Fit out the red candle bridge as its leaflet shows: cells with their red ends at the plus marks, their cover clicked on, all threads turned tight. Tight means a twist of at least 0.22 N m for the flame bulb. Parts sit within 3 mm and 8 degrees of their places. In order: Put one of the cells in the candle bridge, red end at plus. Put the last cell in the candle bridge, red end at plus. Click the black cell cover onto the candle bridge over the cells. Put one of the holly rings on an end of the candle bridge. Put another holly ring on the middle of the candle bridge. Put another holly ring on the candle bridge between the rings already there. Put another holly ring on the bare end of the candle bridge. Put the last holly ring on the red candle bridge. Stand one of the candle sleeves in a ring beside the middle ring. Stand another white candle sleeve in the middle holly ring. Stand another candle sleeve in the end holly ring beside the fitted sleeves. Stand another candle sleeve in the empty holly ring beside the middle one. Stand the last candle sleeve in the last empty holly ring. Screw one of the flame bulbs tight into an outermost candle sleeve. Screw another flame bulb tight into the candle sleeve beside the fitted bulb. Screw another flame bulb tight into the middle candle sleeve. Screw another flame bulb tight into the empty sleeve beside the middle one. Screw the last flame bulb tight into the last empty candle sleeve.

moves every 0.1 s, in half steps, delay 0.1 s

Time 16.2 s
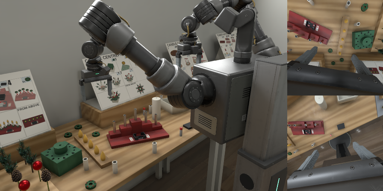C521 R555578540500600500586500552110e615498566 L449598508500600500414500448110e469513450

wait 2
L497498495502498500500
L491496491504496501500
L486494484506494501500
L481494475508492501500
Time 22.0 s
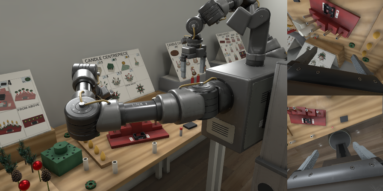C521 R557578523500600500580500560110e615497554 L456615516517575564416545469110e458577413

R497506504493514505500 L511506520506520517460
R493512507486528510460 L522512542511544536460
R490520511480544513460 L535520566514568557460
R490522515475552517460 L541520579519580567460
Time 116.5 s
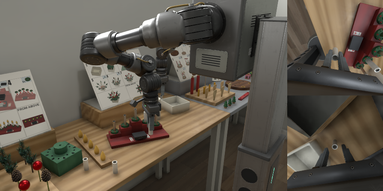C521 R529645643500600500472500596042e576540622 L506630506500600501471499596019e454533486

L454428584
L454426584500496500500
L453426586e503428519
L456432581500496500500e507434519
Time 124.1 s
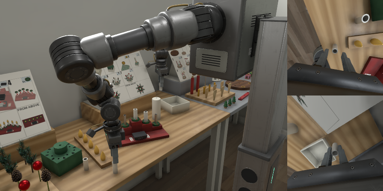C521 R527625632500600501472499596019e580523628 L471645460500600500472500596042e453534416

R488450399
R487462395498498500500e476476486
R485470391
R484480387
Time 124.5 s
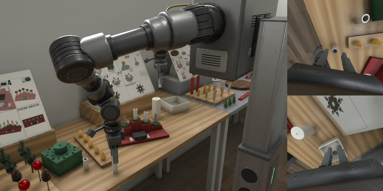C521 R525615612499600500471500596019e576518626 L471645460500600500472500596042e453534416

R484486387500498498500
R486490387500496498500
R485494389e444504456
R486494387e443502449 Le500500500
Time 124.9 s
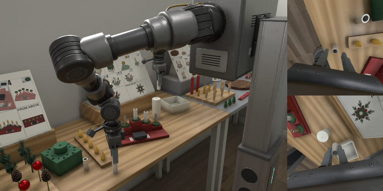C521 R522613592500600500470500595019e569519620 L471645460500600500472500596042e453534416

R486494387500498500500e440490441
R485492389e437480434
R487498389498498500500e439488431
R483502389498498500500
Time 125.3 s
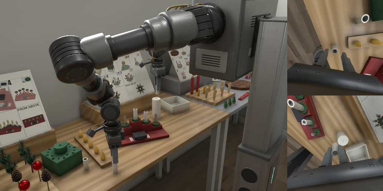C521 R518612567500600501468499595019e554516605 L471645460500600500472500596042e453534416

R485514393
R490528414500498500500
R492536440
R496540469
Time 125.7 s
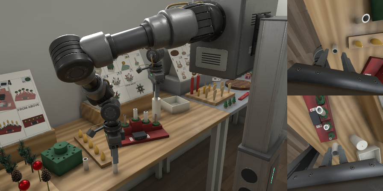C521 R515615547501600500467500594019e545522592 L471646460501600500472500596042e453534417

R500534488
R500520498
hold
hold
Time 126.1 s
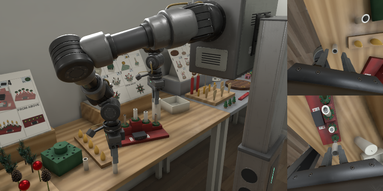C521 R515621544500600500467500594019e544525590 L471645460500600500472500596042e453534416

hold
R502516502
R504532503500498500500
R504538503
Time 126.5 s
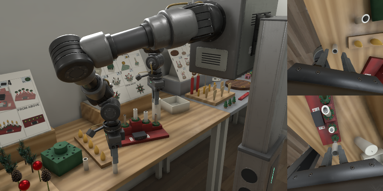C521 R515622545500600500467500594019e544526590 L471645460500600500472500596042e453534416

R502530500
R502522500
R502518500
R500514500
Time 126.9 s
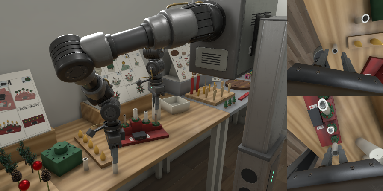C521 R516628545500600500466500594019e545531590 L471645460500600500472500596042e453534416

R500514500
R500510500
hold
hold
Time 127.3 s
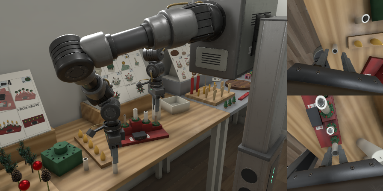C521 R516631545500600500466500594019e545533589 L471645460500600500472500596042e453534416

hold
R500524500
R500546500
R502556500
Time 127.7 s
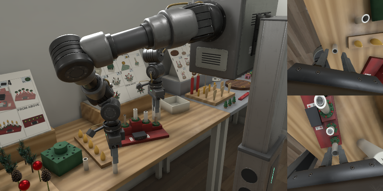C521 R516636545501600500466500594019e545537588 L471645460500600500472500596042e453534416

R500548500
R500532500
R500516500500500502513
hold
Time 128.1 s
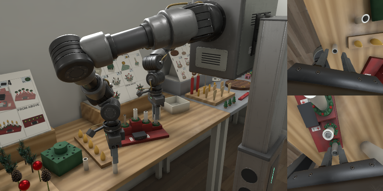C521 R516642545500600500466500594019e546541587 L471645460500600500472500596042e453534416

hold
hold
hold
hold
R502480500e494480501 L500526500
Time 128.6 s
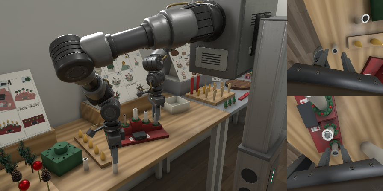C521 R515643545500600500466500594032e546542587 L471645460500600500472500596042e453534416

R502462500 L500550500
R502456502 L500550498
R503462505 L500532500500500502460
R512472514 L502514500500500502460
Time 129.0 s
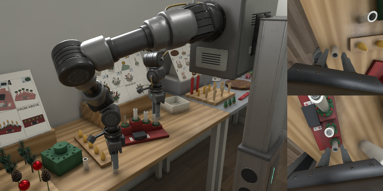C521 R516637545500600500466500594032e546537588 L471653460501600500472500596042e453538419

R525482524 L502504500500500500460
R548494545 L500500500500500500468
R570502564
R580506576e556498579
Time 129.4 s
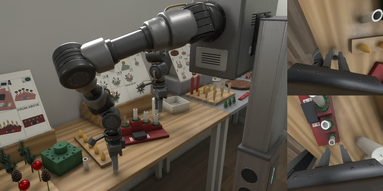C521 R521633549500600500466500594032e549534595 L471655459500600500472500596019e453539420

R584508579e561494579
R582508578
R582508574
R582508576
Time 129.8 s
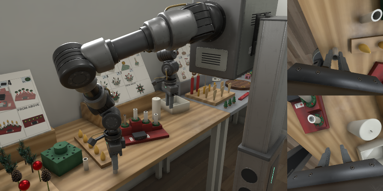C521 R539635567499600500466500594032e565534615 L471655460500600500472500596019e453540420

R580508574
R569508566e573494553
R555506550
R530502529
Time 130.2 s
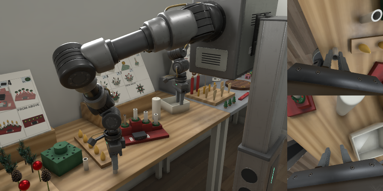C521 R552636579500600500466500594032e578534624 L471655460500600500472500596019e453539420

hold
R500500500
L500500500
hold
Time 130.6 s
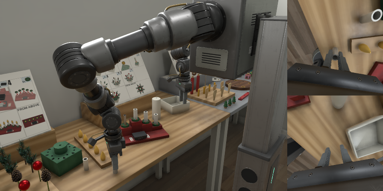C521 R556636583500600500466500594032e582533627 L471655459500600500472500596019e453539420

L502488500
L502470500
L499458504
L500458514
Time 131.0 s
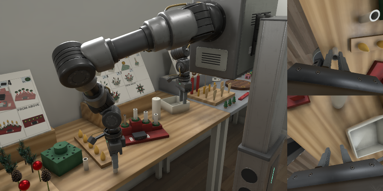C521 R556636583500600500466500594032e582533627 L471652460500600500472500596019e453538419

L503458539
L506452572500498500500
L509448594e472482587
L509446604
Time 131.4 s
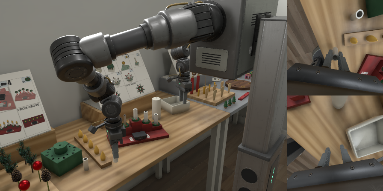C521 R556636582500600500466500594032e582533627 L471642469500600501471499596019e450534427

L509448604498498500500
L509448604
L509448604500496500500
L509448604
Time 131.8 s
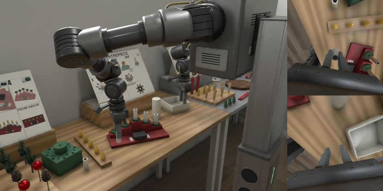C521 R556636583500600500466500594032e582533627 L473631490500600500470500595019e446529448

L509448606e500464601
L507448604500498500500e506460600
L507448604
L509448604500496500500
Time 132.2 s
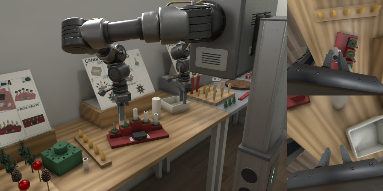C521 R556636583500600500466500594032e582533627 L475622509500600500469500595019e447524463

L509454594
L507470578
L505486553
L502498529
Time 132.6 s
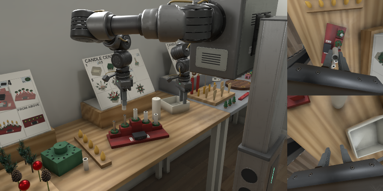C521 R556636583500600500466500594032e582533627 L477613527500600499467501594019e451518480

L501506510
L500512500
L500512500
hold
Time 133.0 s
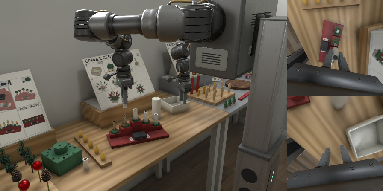C521 R556636583500600500466500594032e582533627 L477614531500600500467500594019e452519483

hold
hold
L500500498
hold
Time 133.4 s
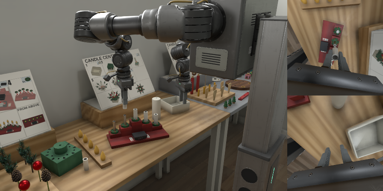C521 R556636583500600500466500594032e582533627 L477615531500600500467500594019e452520483

hold
L498516498
L495532495
L497538495
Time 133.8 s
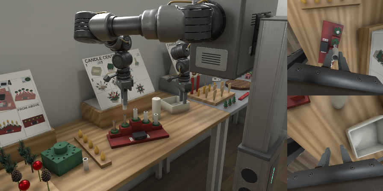C521 R556636583500600500466500594032e582533627 L477617531500600500467500594019e452520483

L496530497
L500522500
L500516500
L502516500
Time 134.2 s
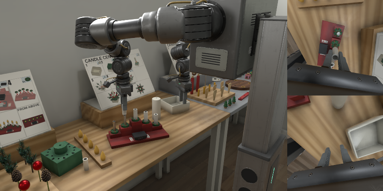C521 R556636583500600500466500594032e582533627 L476623531500600500467500594019e452525483

L500516500
L500510500
hold
hold
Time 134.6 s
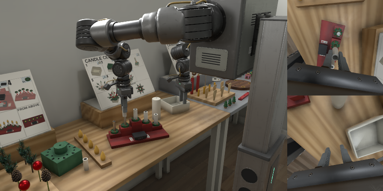C521 R556636583500600500466500594032e582533627 L476625531500600500467500594019e452527483

L500524500
L500546500e507526507
L500556500
R500500500 L498548500
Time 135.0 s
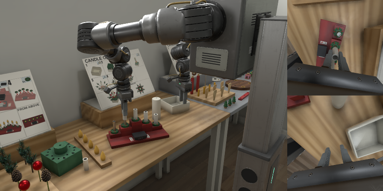C521 R556636583500600500466500594032e582533627 L476631531500600500467500594019e453530484

L500532498
L500516500502498500513
hold
L500502500500500500500
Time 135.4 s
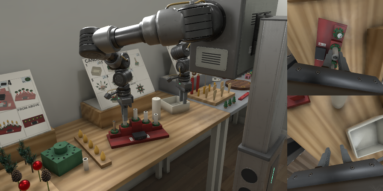C521 R556636583500600500466500594032e582533627 L476637531500600500466500594026e454535484

hold
hold
hold
L500480498
